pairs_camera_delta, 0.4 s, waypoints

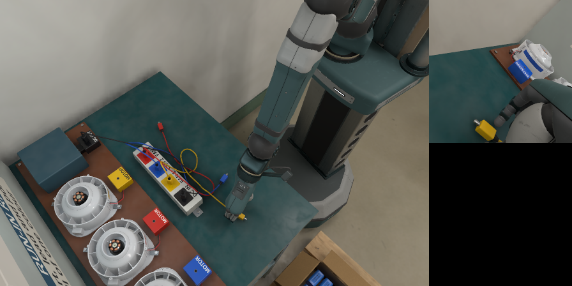R 64 195 931, -1 52 86, -58 69 -43, 16, tips 16 24 125, 15 67 126, 6 43 74. Camera 914, -1 -53 -85

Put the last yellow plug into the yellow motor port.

position x=+6 y=+6 z=+3 rotation rx=-0.1 ry=-0.1 rz=-0.3 grip=-12 thumb thumb_x=-1 thumb_y=+8 thumb_z=+0 index index_x=+0 index_y=-9 index_z=+0 middle middle_x=-1 middle_y=+0 middle_z=+0
